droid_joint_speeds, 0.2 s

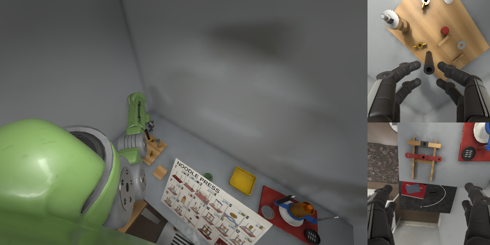R joints 71 -29 96 46 119 149 47, 206 -560 266, 0 0 -100, 100 1 0, 126, tips 18 -74 147, 18 74 147, -18 74 147, -18 -74 147. L joints 39 22 33 36 36 -111 -53, 492 530 105, 0 0 -100, -64 77 0, 29, tips 18 23 147, 18 -22 147, -18 -22 146, -18 23 147. Torso joints 823. Base. Head 28 50. Camera 101 36 865, 56 30 -77, 47 -88 0

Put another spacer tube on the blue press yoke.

[0.00, 0.00, 0.00, 0.00, 0.00, 0.00, 0.00, 0.00, 0.000, 0.000, 0.000, 0.000, 0.000, 0.000, 0.000, 0.000, 0.000, 0.000, 0.000, 0.000, 0.00, 0.04, -0.11, -0.03, -0.07, 0.14, -0.07, 0.77, 0.000, 0.000, 0.000, 0.000, 0.000, 0.000, 0.000, 0.000, 0.000, 0.000, 0.000, 0.000, 0.000, 0.000, 0.000, 0.00, 0.00, 0.00]
